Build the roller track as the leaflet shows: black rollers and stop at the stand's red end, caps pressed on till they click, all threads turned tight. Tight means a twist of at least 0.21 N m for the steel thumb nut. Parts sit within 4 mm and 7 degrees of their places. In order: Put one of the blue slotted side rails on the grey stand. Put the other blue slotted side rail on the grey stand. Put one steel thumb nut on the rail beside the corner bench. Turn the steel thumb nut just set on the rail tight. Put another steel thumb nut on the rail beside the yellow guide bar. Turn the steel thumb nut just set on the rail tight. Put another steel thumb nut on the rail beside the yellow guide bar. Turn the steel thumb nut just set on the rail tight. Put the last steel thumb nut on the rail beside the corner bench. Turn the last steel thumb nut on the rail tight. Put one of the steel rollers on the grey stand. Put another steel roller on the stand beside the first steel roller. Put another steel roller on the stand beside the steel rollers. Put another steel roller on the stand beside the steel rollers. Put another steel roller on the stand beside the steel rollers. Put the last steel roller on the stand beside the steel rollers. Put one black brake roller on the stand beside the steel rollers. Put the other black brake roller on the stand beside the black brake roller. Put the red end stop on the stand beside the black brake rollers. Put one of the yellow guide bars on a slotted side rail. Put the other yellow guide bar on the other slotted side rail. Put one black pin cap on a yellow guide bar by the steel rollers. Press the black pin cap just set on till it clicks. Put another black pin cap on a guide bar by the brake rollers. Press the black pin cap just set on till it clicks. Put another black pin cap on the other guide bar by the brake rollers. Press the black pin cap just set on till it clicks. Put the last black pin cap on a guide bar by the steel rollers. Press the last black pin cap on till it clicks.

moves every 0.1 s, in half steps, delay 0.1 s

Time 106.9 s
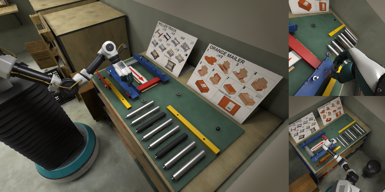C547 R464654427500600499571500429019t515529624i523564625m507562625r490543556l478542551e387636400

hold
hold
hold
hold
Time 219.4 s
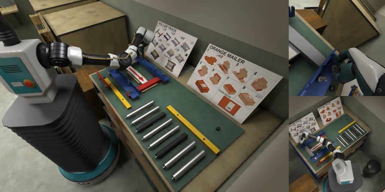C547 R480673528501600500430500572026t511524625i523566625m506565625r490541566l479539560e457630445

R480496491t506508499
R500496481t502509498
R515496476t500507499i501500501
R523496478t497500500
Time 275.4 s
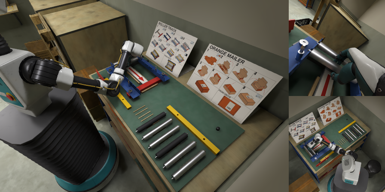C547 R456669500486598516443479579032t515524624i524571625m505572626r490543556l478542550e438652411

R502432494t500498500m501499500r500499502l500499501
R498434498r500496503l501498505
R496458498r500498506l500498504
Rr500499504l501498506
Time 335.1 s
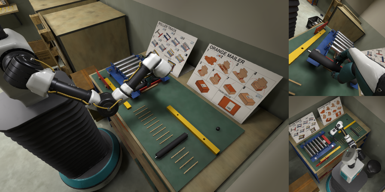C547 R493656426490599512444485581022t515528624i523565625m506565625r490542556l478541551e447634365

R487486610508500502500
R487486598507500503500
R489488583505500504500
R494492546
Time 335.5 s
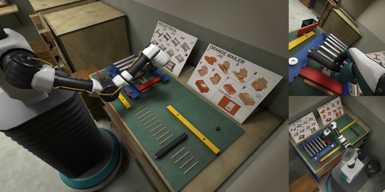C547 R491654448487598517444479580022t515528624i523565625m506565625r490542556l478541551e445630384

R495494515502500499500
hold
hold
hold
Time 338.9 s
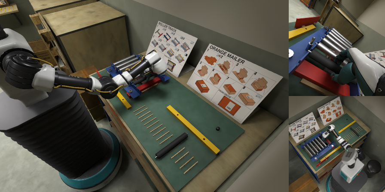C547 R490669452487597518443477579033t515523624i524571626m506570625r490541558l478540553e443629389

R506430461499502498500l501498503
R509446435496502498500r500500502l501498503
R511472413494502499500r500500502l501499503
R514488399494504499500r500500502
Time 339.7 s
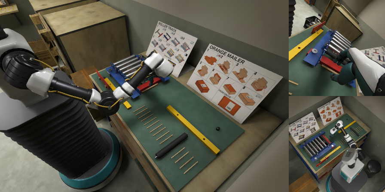C547 R496655421491599513446484583034t515523624i524571626m506571625r490540565l479538559e448632362

R516494395493504497500
R515494396494504499500
R514494394493502497500
R515494393495504496500
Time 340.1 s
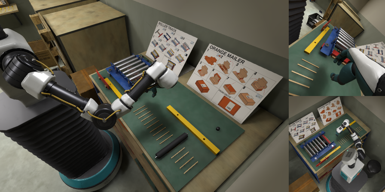C547 R500655397493599509448489585034t515523624i524571626m506571625r490540566l479539559e449628342

R515494396495504496500
R515494393493504497500
R515494396493504497500
R515494393495504496500
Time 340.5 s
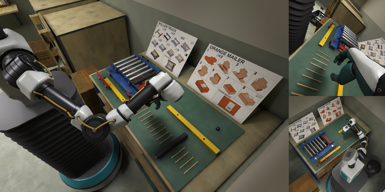C547 R504654374496600505450493587034t515523624i524571626m506571625r490540566l479539560e448618323

R514494394495504496500
R513494402493504497500
R513494412493502497500
R507494436496502498500
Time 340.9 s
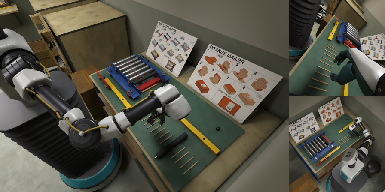C547 R508653352499600502453498588034t515523624i524571626m506571625r490540566l479539560e446607311

R502496473
hold
R495498503
hold
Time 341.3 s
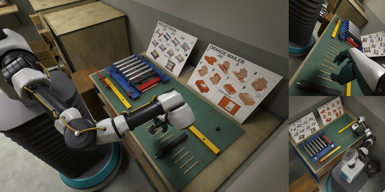C547 R509653343500600500454500589034t515523624i524571626m506571625r490540566l479539560e446604309

hold
B499498501
B497493504
R497496499 B493485509
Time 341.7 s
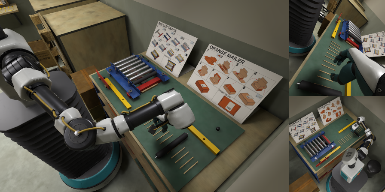C547 R509653343500600500454500589034t515523624i524571626m506571625r490540566l479539560e446604309

B490478514
B487472517
B486468518
B485467520
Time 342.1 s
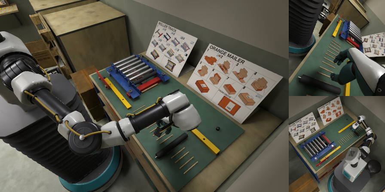C547 R514653340500600500450500587034t515523624i524571626m506571625r490540566l479539560e452604303

B486468520
B487471518
B489475515
B491481511
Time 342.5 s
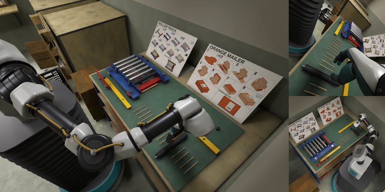C547 R521653334500600500445500584034t515523624i524571626m506571625r490540566l479539560e461604294

B495489507
hold
hold
hold
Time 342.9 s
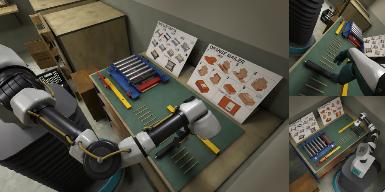C547 R524653332500600500443500582034t515523624i524571626m506571625r490540566l479539560e465603291

hold
hold
hold
hold
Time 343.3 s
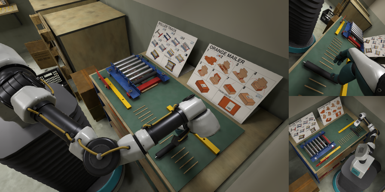C547 R523653333500600500443500582034t515523624i524571626m506571625r490540566l479539560e465604291

hold
R495526503
R496556502
R496576502
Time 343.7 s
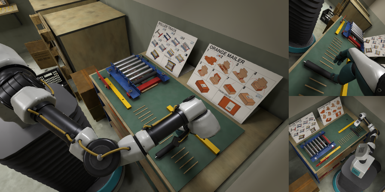C547 R523655333500600500443500582034t515523624i524571626m506571625r490540566l479539560e465605292

R497580504
R496578502
R496570502
R496550502
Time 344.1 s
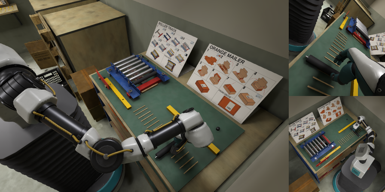C547 R523673333499600500443499583034t515523624i524571626m506571625r490540566l479539560e464615298

R496532500t500505500i500494500m500495500
R497516499
R497504499i500494499
R496498500t500504500i500498499m500495500
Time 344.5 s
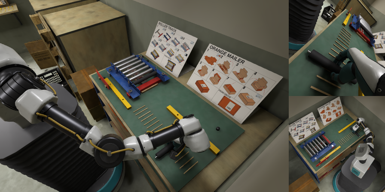C547 R523682333500600500443500582027t515526624i524567626m506568625r490540566l479539560e463620303

Rt501505499i500495499m500498499
Rt502517495i499490497m500493497r500500497l500500498
Rt503528490i498485496m500488495
R496492502t503529489i497484495m500486494r500500497l501500497
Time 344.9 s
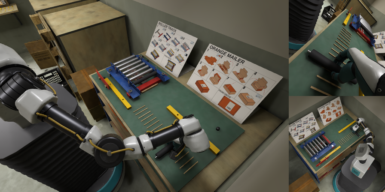C547 R523682333500600500443500582023t515527624i524566625m506566625r490540566l479539559e463620303

R496466502t503529489i497483494m499485494r500500497
R496436502r500500497l501501497
R495410503r500500497
R493398512r500500497l500500498
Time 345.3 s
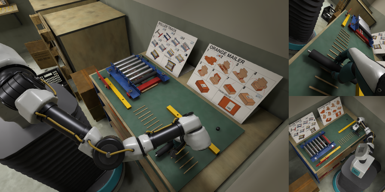C547 R524676334500600500443500582021t515529624i523565625m506565625r490540562l479539556e463617300

R485412543503500501500r500501497l500500498
R478442575506500504500
R473470597506500504500
R475484605504500505500m500487495r500501498l500501498
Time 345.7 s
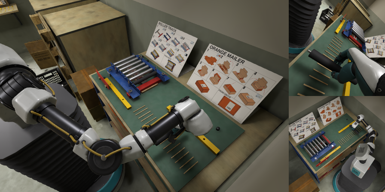C547 R521660342499600502443498582021t515528624i523565625m505565625r490541558l479540553e464611295

R473490606504500505500
R474490603506500504500
R472490604506500504500i498484495r500501499l500501499
R472488604505500502500
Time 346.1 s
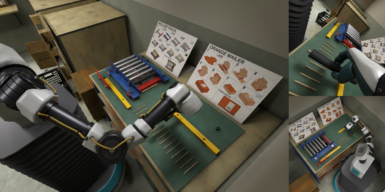C547 R516658365496600505443493582021t515529624i523565625m506565625r490541557l478541551e465621308

R473488601505500502500
R473488601508500503500
R474490603506500504500
R473490601505500502500
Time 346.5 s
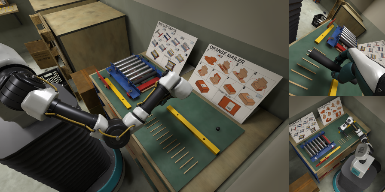C547 R511657387493599509444488582021t515529624i523565625m506565625r490542556l478542551e464628325

R472488604505500502500
R473488601505500502500
R472488604506500504500
R473490601506500504500
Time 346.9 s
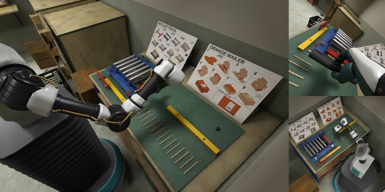C547 R505656410491599513444484581021t515529624i523565625m506565625r490542556l478542551e461631345

R473488601505500502500
R474488599505500502500
R475488592505500502500
R478490575505500502500
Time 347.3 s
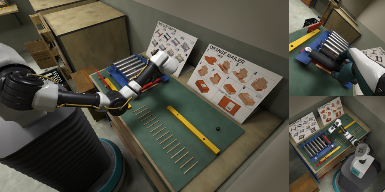C547 R500654432488598516444480580021t515529624i523565625m506565625r490542556l478542551e457628364

R486492544
hold
hold
hold
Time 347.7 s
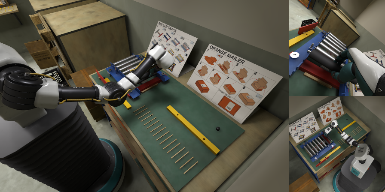C547 R497654443487597519444477580021t515529624i523565625m506565625r490542556l478542551e456625372

R496520497501498497500
R496546495503496496500
R494558496
R497550499
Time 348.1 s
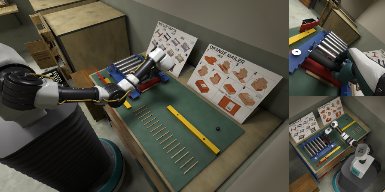C547 R497659442488597519443477579021t515529624i523565625m506565625r490542556l478542551e455626371

R498534501
R497518499
R496508500
R496508500
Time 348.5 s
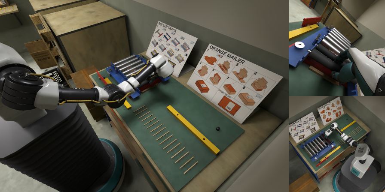C547 R497668442488597520443477579021t515529624i523565625m506565625r490542556l478542551e454627371

R497506499
R497502499
R497500499
R497498499t502529489i499484495m500486494r499501500
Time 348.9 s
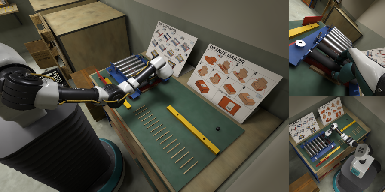C547 R497670442488597520443477579021t515529624i523565625m506565625r490542556l478542551e454627372

hold
hold
Rt500515496i499492498m499493498
Rt499500500i499500500m499500500r501499500
Rt500498500i499502500m500502500
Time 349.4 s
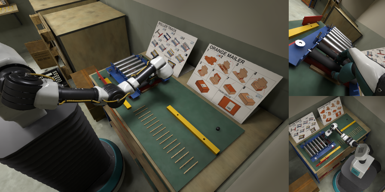C547 R497670442488597520443477579022t515529624i524565626m506565625r490543556l478542551e454627372

R497500499t500496500i499504500m500504500
Rt500495500i500505500m500505500r500499502l500499501
Rm500505500l501498505
Rt500498500m500505500r499499506l500499504
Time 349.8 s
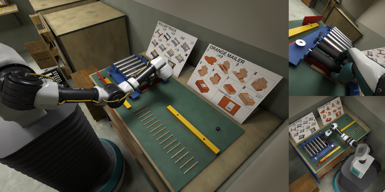C547 R497671442488597520443477579029t515525624i523569626m506568625r491542556l478541551e454627372

Ri500500499m500505500l501498504
R497480499l500499504
R499452494m501505501r500500502l501499504
R497432479499498498500t500505500i500496500m500494500r500500504l500500503
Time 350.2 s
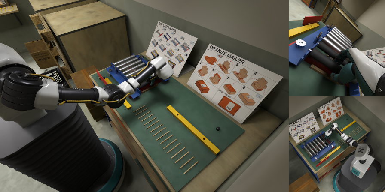C547 R497669442488597520443477579034t515523624i524571625m506573625r490541562l478539556e454627371

R489430459499496498500m500490500
R479446432497492499500m500493500
R469470411495486498500t500504500i500496500m500495500
R465490399495484498500t500501500i500499500m500499500
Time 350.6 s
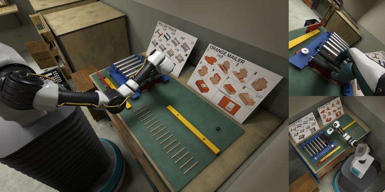C547 R496656433489598519440478577024t515527624i524567625m506566625r490540566l478539559e455631364

R466496396495484498500t501511497i499495499m500494498r500500498l501500499
R467496394495482498500t500503499i500499499m500498499r500499500l501500500
R467496394494480496500t501512497i499494499m500494498r500500498l501500499
R470494395494480496500t500498501i500501501m500500501r500500501l500500501
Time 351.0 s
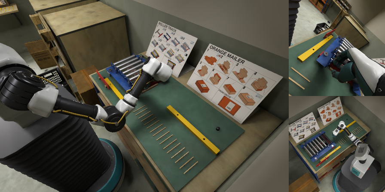C547 R489655411489598514431483570013t515534623i523563624m506562624r490540565l479539559e455638344

R472494394494480496500t501508498i500496499m500496499r500501498l500500499
R474494393494478496500t499493502i501502501m500504502r500500501l500500501
R476494389493476494500r500500501
R481494390495472494500
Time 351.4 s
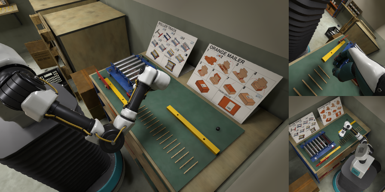C547 R483655388492599508420489559007t516538622i523561624m506559624r490541564l479539559e457635319

R486492391494470492500
R491492402494470492500
R499492419494470492500
R503494445495476494500
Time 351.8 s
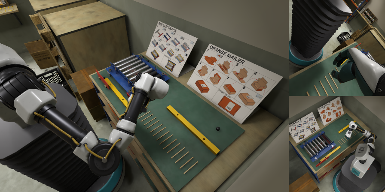C547 R481654365497600502409496541018t515531624i524563625m506564626r490540566l479539560e460618295

R504496476
R500496496
hold
hold
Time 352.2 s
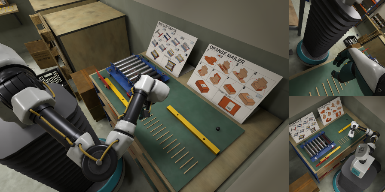C547 R481653358500600500405500531018t515531624i524563625m506564626r490540566l479539560e461611290

hold
hold
R499500503
hold
R499498503
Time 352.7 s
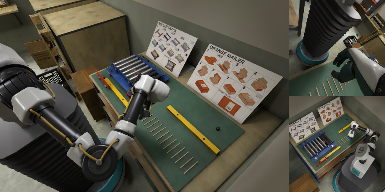C547 R481653358500600500405500532018t515531624i524563625m506564626r490540566l479539560e461611290

hold
hold
hold
B500501505
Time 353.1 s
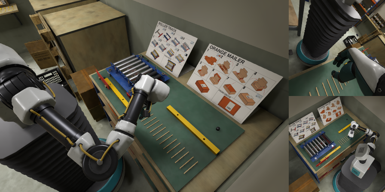C547 R481654358500600500405500532018t515531624i524563625m506564626r490540566l479539560e461612290

B500503514
B500506525
B500508535
B500509544
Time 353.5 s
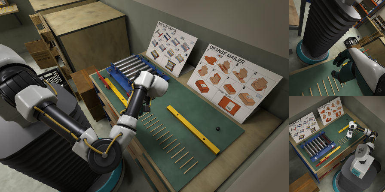C547 R480654365500600500404500526018t515531624i524563625m506564626r490540566l479539560e462612295

B500511553
B500513560
B500514567
B500515570
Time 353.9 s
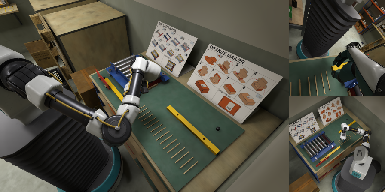C547 R474654389500600500400500510018t515531624i524563625m506564626r490540566l479539560e468612315

B500516576
B500517578
B500517579
B500517578
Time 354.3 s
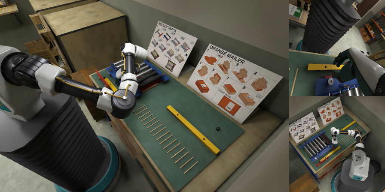C547 R459654419500600500401500486018t515531624i524563625m506564626r490540566l479539560e470612345

B500516577
B500516573
B500515571
B500514565
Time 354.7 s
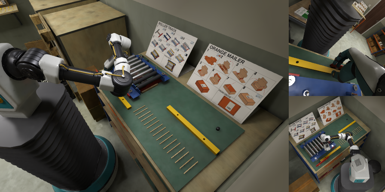C547 R437654445500600499407500464018t515531624i524563625m506564626r490540566l479539560e465612376

B500512558
B500511549
B500509540
B500507532
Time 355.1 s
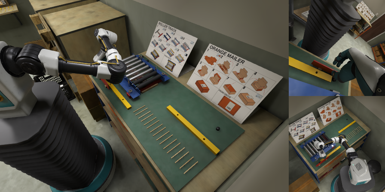C547 R418654460500600499414500449018t515531624i524563625m506564626r490540566l479539560e457612398

B500504522
B500502512
hold
hold
